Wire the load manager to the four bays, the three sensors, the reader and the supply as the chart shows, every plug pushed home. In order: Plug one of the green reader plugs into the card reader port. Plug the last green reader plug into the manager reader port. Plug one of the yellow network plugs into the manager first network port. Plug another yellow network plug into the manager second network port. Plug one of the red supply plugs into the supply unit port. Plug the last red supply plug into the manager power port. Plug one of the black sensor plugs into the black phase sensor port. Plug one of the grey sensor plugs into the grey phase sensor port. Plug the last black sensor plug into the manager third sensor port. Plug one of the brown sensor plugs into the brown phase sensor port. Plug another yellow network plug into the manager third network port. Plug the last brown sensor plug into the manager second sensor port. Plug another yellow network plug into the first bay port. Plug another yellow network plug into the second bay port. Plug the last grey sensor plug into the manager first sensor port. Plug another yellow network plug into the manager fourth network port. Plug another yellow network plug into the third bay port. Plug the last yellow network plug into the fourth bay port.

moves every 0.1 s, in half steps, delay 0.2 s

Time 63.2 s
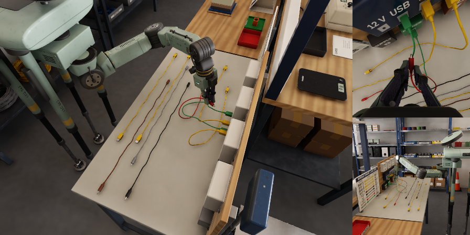C552 R534678414520598493429510430012e474647488

R557574529500466500500
R556558511500468500500
R552538496501472498500
R540522489501478498500
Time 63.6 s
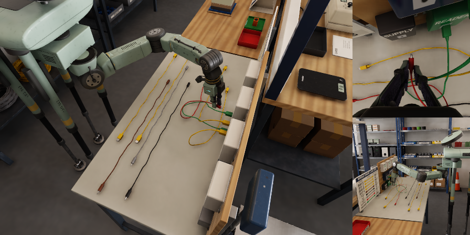C552 R546694420521598498448509415012e475654488

R527512488501484498500
R517506490501490498500
R511504494501494498500
R508502497
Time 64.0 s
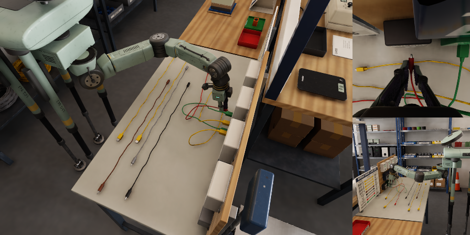C552 R553698419521598502459510409012e478656482

R505500498500498500500
hold
R501500498
hold
